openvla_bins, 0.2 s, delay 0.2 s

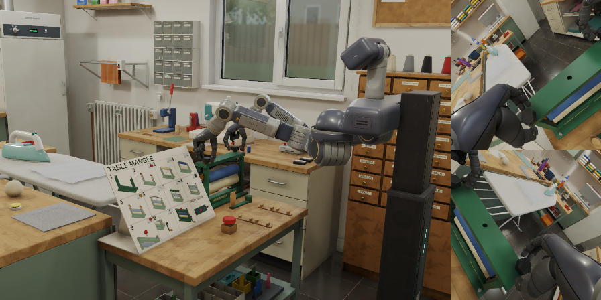R 45 -12 2019, -1 97 22, -98 -5 18, 40, tips 14 19 124, 24 74 125, 6 74 125, -10 41 61, -21 40 55. L -76 34 1798, -1 98 22, 75 15 -64, 40, tips 17 -19 124, 24 -74 126, 6 -73 125, -10 -41 61, -21 -39 56. Base. Camera 644, 3 -97 -22

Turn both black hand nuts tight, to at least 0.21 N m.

128 128 128 129 87 119 105 128 128 128 128 128 128 129 128 128 128 128 129 128 128 128 128 128 128 129 126 127 105 128 128 128 128 128 128 128 128 128 128 128 128 128 128 129 128 128 128
